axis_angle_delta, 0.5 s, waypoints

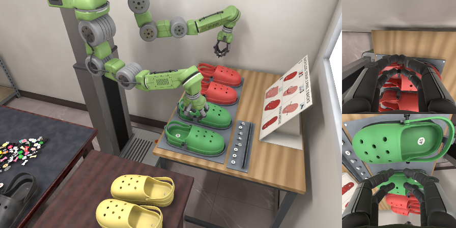R 523 -205 143, 5 29 -96, -100 9 -2, 18, tips 18 -17 146, 18 17 146, -18 18 147, -18 -18 147. L 502 420 136, -17 3 -98, 99 2 -17, 0, tips 18 6 146, 18 -7 146, -18 -12 147, -18 13 147. Base. Camera 729 -1039 898, -28 70 -66, 94 34 -3

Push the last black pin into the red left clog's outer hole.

right position: 0.0 -0.1 0.0; rotation: 0.60 0.76 0.24 0.4; gripper: 1.8; thumb: 0.0 0.0 0.0; index: 0.0 -0.1 0.0; middle: 0.0 0.1 0.0
left position: -0.6 0.0 -3.2; thumb: 0.0 -0.3 -0.1; index: 0.0 0.3 -0.1; middle: 0.0 0.6 -0.2; ring: 0.0 -0.7 -0.3
base: 0.1 0.0 0.0
